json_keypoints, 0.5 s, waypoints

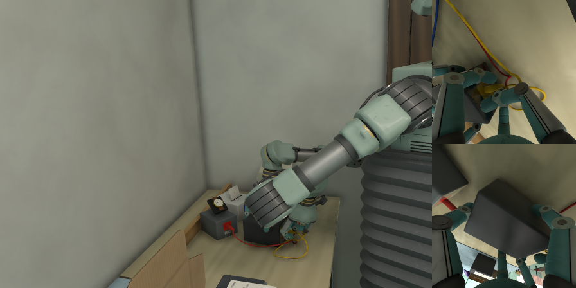R 488 201 57, 2 27 -96, -94 -33 -12, 107, tips 0 -61 146, 49 33 147, -58 27 146. L 383 170 30, 34 -10 -94, -90 -33 -29, 33, tips 0 -28 102, 20 -11 133, -20 -11 133. Base. Camera -282 1076 625, 73 -65 -24, -68 -73 -8
{"right": {"points": [485.8, 167.9, 171.9, 547.8, 222.1, 64.0, 429.2, 179.7, 49.1], "thumb": [0.0, -61.2, 146.4], "index": [49.5, 32.5, 147.3], "middle": [-57.8, 27.2, 146.4]}, "left": {"points": [342.2, 182.8, 142.1, 359.0, 161.5, 22.2, 406.7, 179.0, 37.5], "thumb": [0.0, -28.4, 102.4], "index": [19.5, -11.3, 132.9], "middle": [-19.7, -11.3, 132.8]}, "base": [0.0, 0.0, 0.000]}

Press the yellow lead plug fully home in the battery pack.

{"right": {"points": [488.3, 162.9, 171.7, 543.5, 214.5, 62.9, 438.5, 177.2, 49.8], "thumb": [0.0, -29.5, 143.4], "index": [5.2, 6.6, 135.3], "middle": [-7.9, 4.1, 136.4]}, "left": {"points": [342.3, 182.5, 142.3, 364.4, 163.2, 24.2, 401.4, 176.8, 36.0], "thumb": [0.0, -28.5, 102.4], "index": [10.0, -5.6, 131.6], "middle": [-11.3, -6.0, 131.5]}, "base": [-0.1, -0.1, 0.000]}
